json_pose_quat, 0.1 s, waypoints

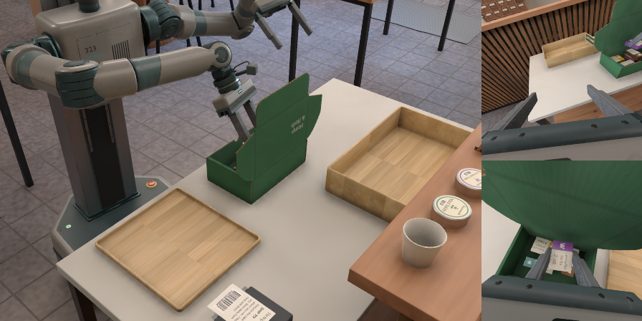R 696 113 120, 49 15 -86, 29 -96 0, 51. L 422 532 208, 82 0 -57, -5 -100 -7, 128. Base. Camera 1516 -673 927, -60 53 -61, 66 75 -1
{"right": {"position": [0.696, 0.113, 0.120], "rotation": [0.039, -0.953, -0.143, -0.263], "gripper": 0.051}, "left": {"position": [0.422, 0.532, 0.208], "rotation": [0.020, -0.886, 0.038, -0.462], "gripper": 0.128}, "base": [0.000, 0.000, 0.000]}

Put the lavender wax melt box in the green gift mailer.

{"right": {"position": [0.693, 0.170, 0.115], "rotation": [0.021, -0.960, -0.076, -0.268], "gripper": 0.045}, "left": {"rotation": [0.020, -0.885, 0.039, -0.463]}, "base": [-0.001, 0.001, -0.001]}
